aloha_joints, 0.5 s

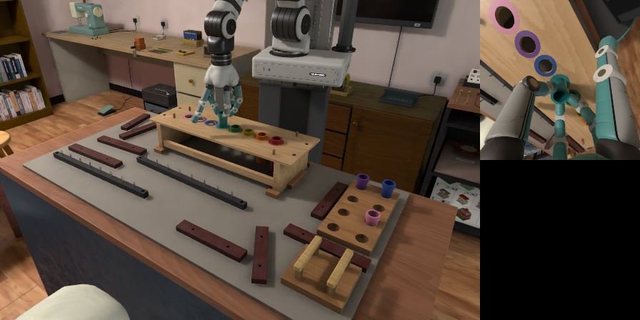R joints 15 13 129 0 38 -91, 446 -101 167, 0 0 -100, 24 97 0, 25, tips 0 -20 145, 94 -31 144, 12 17 146, -12 17 146, -95 -31 143. Torso joints 711. Base. Camera 1354 310 571, -81 -32 -50, -36 93 0
[0.259, 0.229, 2.245, 0.002, 0.667, -1.589, 0.16, 0.000, -0.020, 0.145, 0.094, -0.031, 0.144, 0.012, 0.017, 0.146, -0.012, 0.017, 0.146, -0.095, -0.031, 0.143, 0.711, 0.000, 0.000, 0.000]

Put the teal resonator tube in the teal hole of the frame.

[0.259, 0.308, 2.252, 0.002, 0.579, -1.590, 0.07, 0.000, 0.006, 0.129, 0.099, -0.032, 0.140, -0.001, -0.007, 0.130, 0.001, -0.003, 0.133, -0.099, -0.032, 0.140, 0.711, 0.000, 0.000, 0.000]
